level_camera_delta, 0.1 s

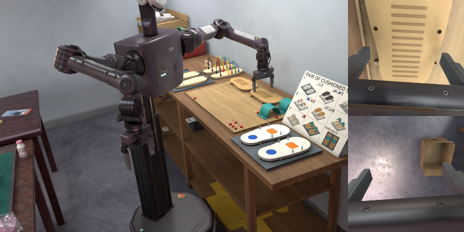R -209 691 1153, 0 100 1, 64 0 76, 110. L 452 887 2169, -1 100 0, -95 0 -31, 110. Base. Camera 953, -5 42 91, 99 13 0

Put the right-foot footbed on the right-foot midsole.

R496495508499500499500 L497501507499500500500 B459520498
